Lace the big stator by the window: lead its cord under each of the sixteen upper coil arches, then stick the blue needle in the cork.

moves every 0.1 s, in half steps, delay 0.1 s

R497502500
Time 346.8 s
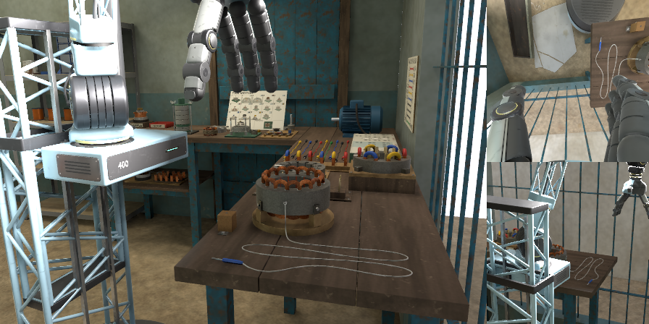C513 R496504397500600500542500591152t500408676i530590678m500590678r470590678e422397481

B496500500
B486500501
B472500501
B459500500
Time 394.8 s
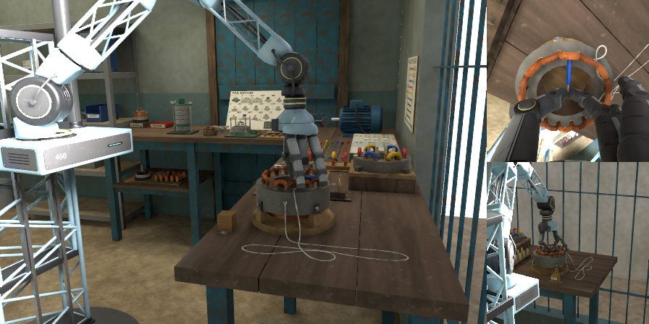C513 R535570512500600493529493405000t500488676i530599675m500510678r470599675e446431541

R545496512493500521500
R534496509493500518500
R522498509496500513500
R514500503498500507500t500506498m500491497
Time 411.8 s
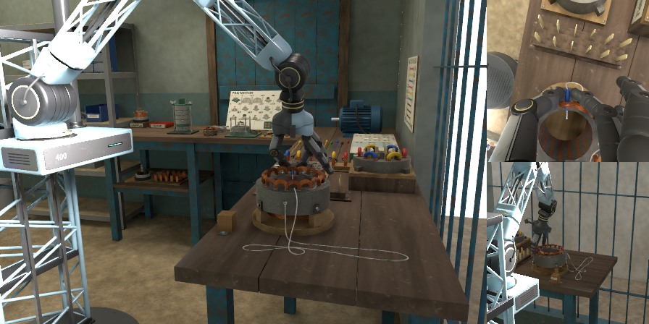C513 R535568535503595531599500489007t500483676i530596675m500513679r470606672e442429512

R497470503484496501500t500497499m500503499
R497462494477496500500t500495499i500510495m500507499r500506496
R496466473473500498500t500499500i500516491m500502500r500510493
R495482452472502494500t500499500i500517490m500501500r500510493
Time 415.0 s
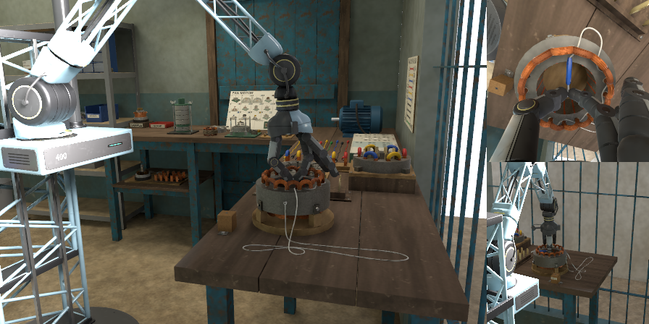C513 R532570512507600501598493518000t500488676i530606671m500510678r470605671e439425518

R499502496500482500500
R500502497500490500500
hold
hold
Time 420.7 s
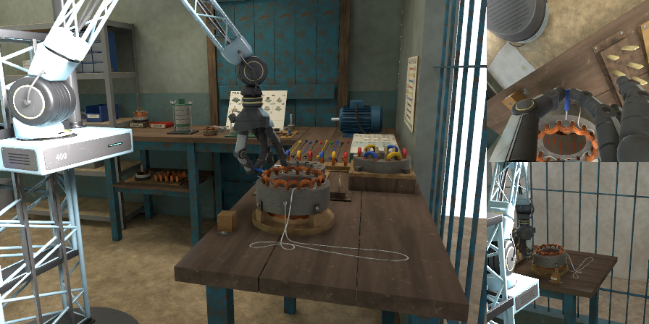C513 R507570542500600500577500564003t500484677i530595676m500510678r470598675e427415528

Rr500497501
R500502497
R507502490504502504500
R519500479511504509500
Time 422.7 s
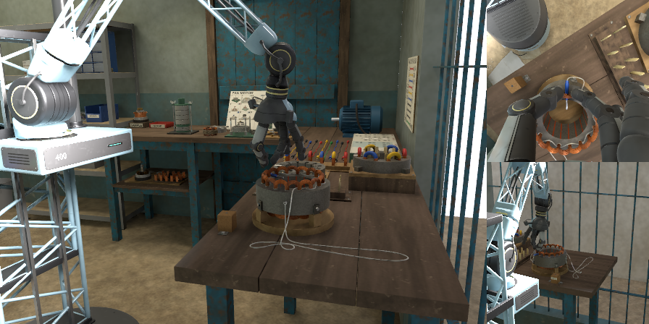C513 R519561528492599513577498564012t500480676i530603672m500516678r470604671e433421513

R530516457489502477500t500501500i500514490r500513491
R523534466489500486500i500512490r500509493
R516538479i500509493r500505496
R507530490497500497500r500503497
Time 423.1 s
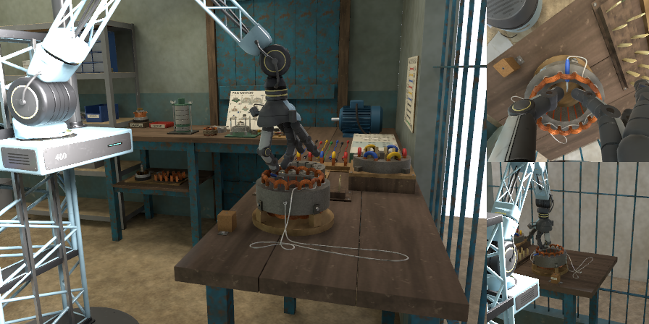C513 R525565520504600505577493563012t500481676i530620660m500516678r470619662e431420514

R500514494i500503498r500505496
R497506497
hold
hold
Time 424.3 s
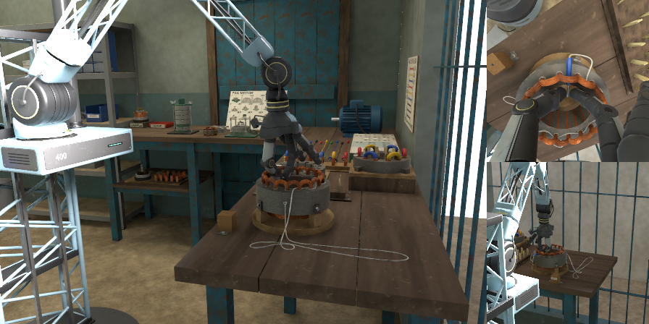C513 R526571520505600505574493567003t500486676i530625657m500513678r470624657e435423513

R500502497t500502500m500499500
R506500489t500503498i500499501m500496498r500499501
R512498480500502500500t500505497i500495505m500491496r500496504
R517498472500504500500t500507496i500493506m500488494r500493506
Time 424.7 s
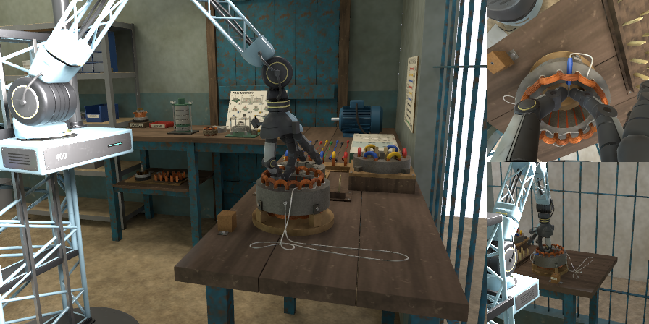C513 R527571519505600505574493567000t500488676i530624657m500512678r470624658e436423513

R520498469500504500500i500492506r500492507
R520500469500498500500i500490508r500490508
R519500473500490500500i500493505m500489496r500492505
R512500483500478500500r500493505
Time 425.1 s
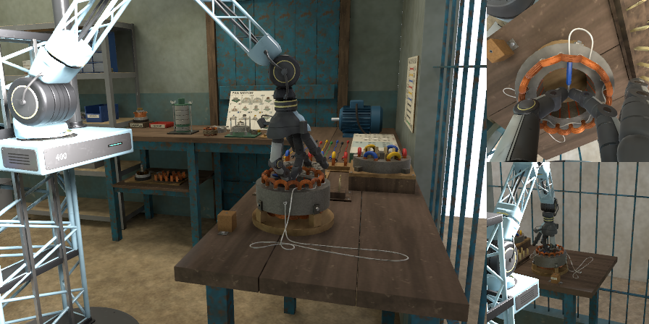C513 R531570513505600504574493567000t500489675i530611668m500511677r470614666e437426510

R506502492500468500500i500498501
R500504494500464500500i500497502r500494504
R499502496500464500500i500496503r500496502
R500500497500472500500
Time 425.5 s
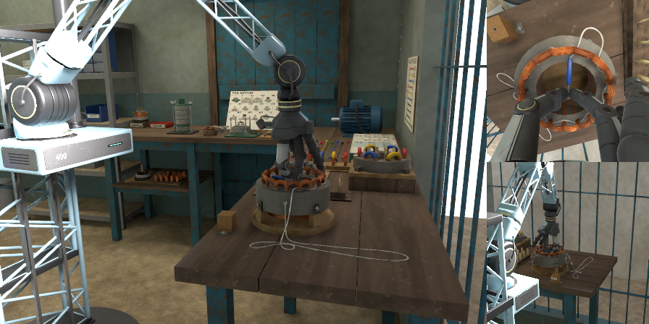C513 R532570512504600505557493582000t500489675i530608670m500511678r470607671e438428506

R500500497501482499500i500499501r500498501
R500502500501490499500i500502499r500496502
R499502499
hold
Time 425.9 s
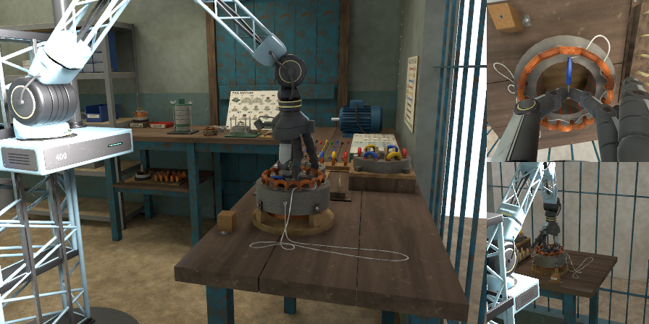C513 R532570512504600506546493589000t500489675i530607671m500511678r470603673e438428503

Rr500496502
R497502497
R486500503497504497500
R472500508496506493500r500497501
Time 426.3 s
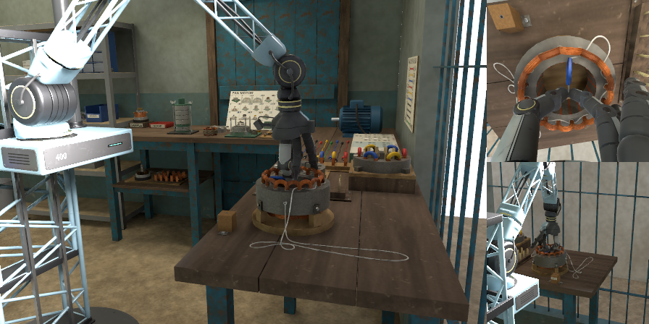C513 R532570512504600506546493588000t500489675i530608670m500511678r470599675e438428503

R457496516493504487500
R454494519492502483500
R459494521490500481500m500489495r500498501
R464496518490500484500
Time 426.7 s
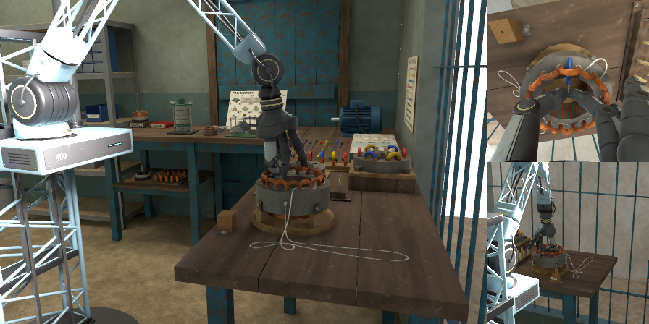C513 R524569515514599500548493587000t500489675i530608670m500511678r470596676e431420509

R476498512492500489500
R487498504496500493500t500505498m500492496
R493500498t500502499m500497499
Rt500499500m500501500r500501500
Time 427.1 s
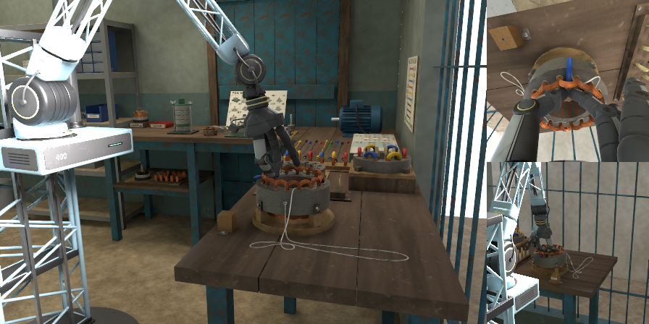C513 R520568518522597496547493588000t500488675i530608670m500511677r470595677e425415516

hold
R499500499t500499500m500501500
R501486499501496504500t500499500
R501472499504494510500
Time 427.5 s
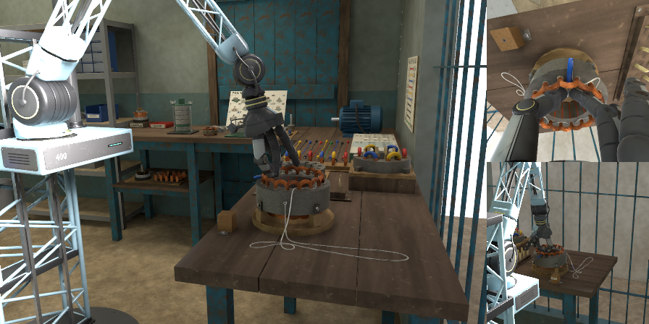C513 R519568518522598496547493588002t500487676i530608670m500512678r470596676e425415516

R490464504505498514500t500495500i500505497m500505500r500508495
R473468512504500516500t500492500i500509494m500507500r500518489
R457484522501500518500i500512491r500520487
R452502525500502520500r500518488
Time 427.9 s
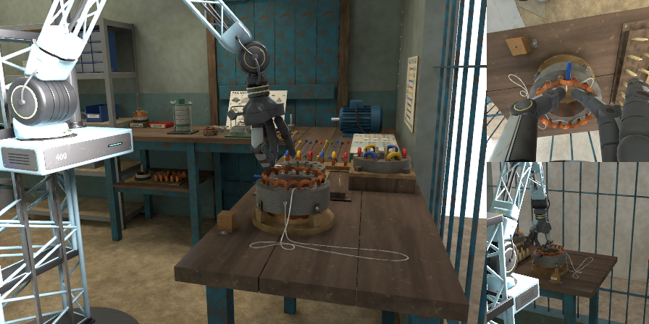C513 R516560520512599498546496589011t500482676i530613667m500517678r470606670e422413514

R459524521501502518500t500497500i500508493r500513491
R471536514503500514500i500506495r500509493
R484534504503500509500
R494522500
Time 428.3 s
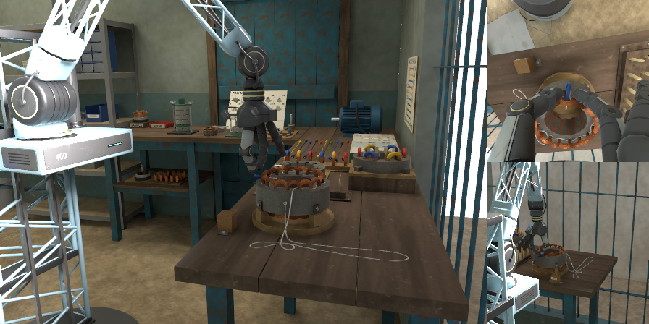C513 R508565524500600499547501588017t500479676i530623659m500519678r470622659e423414516

R499510499i500501499r500502499
hold
hold
hold
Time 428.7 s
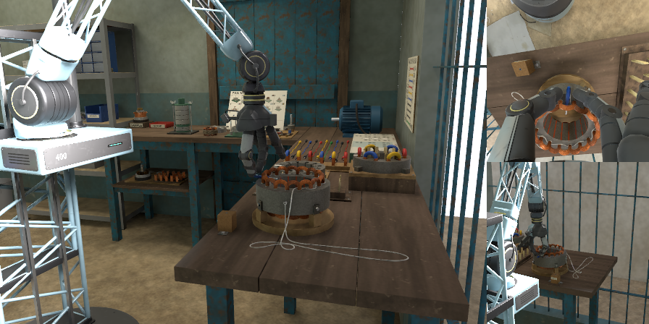C513 R508567524500600499547501588017t500478676i530624657m500519678r470625657e425415515

R500514497501504499500
R503524497503506500500t500501500m500499500
R503524497t500504500m500495500
R501514499501502499500
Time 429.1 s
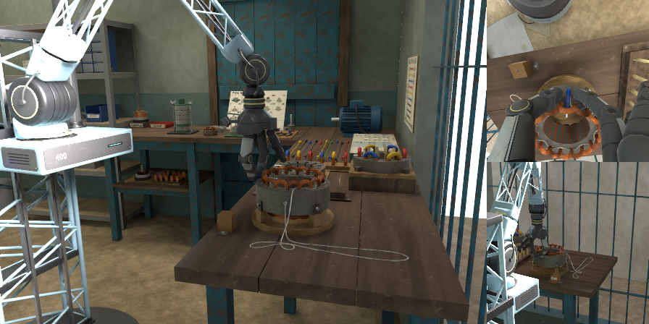C513 R508570524500600500549500587016t500479676i530624657m500518678r470624658e427417514

Rt500504500m500495500
Rt500504500m500495500
Rt500504500m500495500
R499502499t500504500m500495500
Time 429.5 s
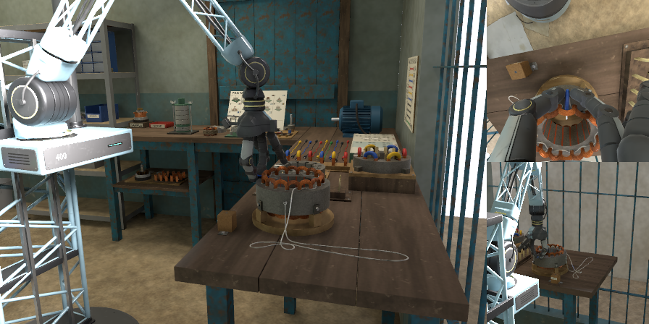C513 R508571525500600501550499587007t500483676i530624657m500513678r470624658e427417514

R489500503500498500500t500502499i500499500m500496498
R477498508t500505498i500495504m500491496r500498502
R464496515500496500500t500508496i500493506m500486493r500493505
R453496518500494500500t500511496i500492506m500484493r500490508
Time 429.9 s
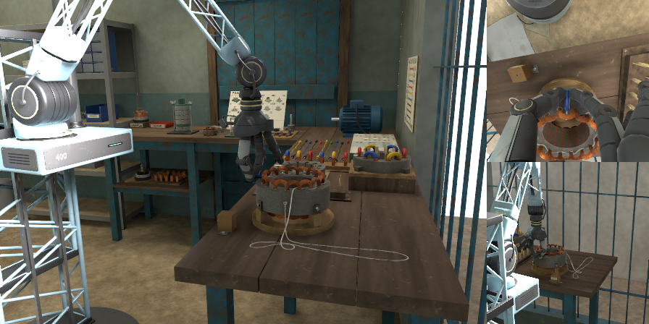C513 R504570527500600501548499588004t500484676i530621660m500511678r470621660e425415515

R442498515500490500500i500492506
R433500509501484501500i500492506r500492506
R428502492501478501500i500492505r500492505
R428502475501472501500i500492505r500492505
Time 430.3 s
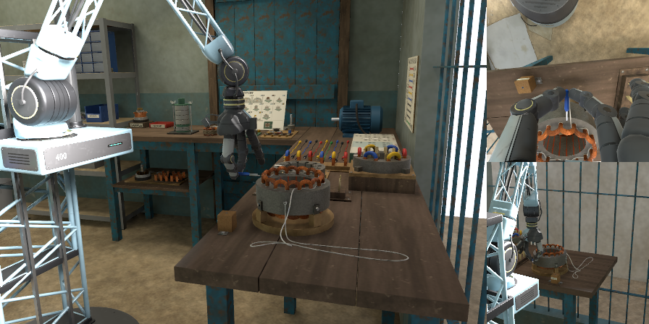C513 R492570529500600501540499592003t500484676i530613666m500510677r470612667e419411516

R447502460501468501500i500492505r500492505
R474502450500468500500i500492505r500492505
R511502448500472500500i500492505r500493504
R539502454500478503500i500492504e534520489
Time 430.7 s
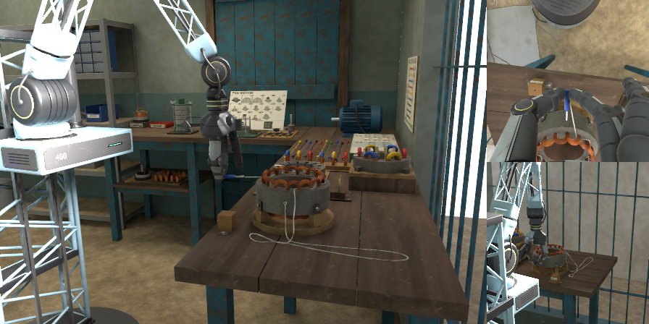C513 R483570521501600501518499598003t500484676i530603672m500510677r470602673e412408512

R549502467500486503500
R541502482i500496502r500498501
R521502490500498500500
hold
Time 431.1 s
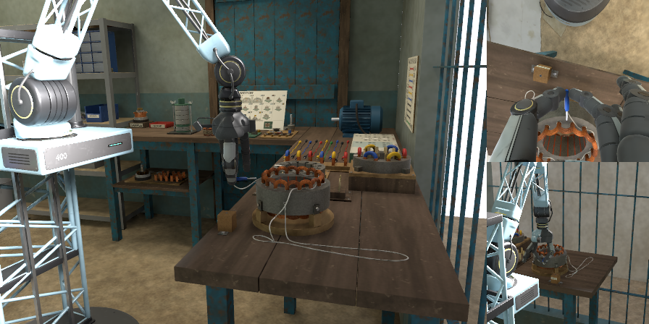C513 R492570515499600501509499600003t500484676i530596676m500510677r470599675e417411507

hold
R500500500499500499500
hold
R499502499
